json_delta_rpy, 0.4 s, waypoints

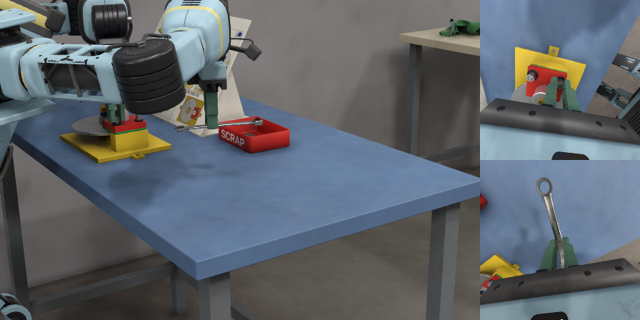R 410 -357 133, 1 0 -100, -37 -93 0, 13. L 341 -59 92, 0 0 -100, -100 -2 0, 12. Base. Camera -326 -1636 533, 50 81 -31, 84 -54 -2

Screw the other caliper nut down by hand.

{"right": {"position": {"x": -0.8, "y": 0.2, "z": -0.4}, "grip": 0.00}, "left": {"position": {"x": -0.1, "y": -0.7, "z": 1.0}, "rotation": {"roll": 0.0, "pitch": 0.1, "yaw": -2.1}, "grip": 0.00}, "base": {"forward": -0.1, "left": 0.0, "turn_left": 0.0}}
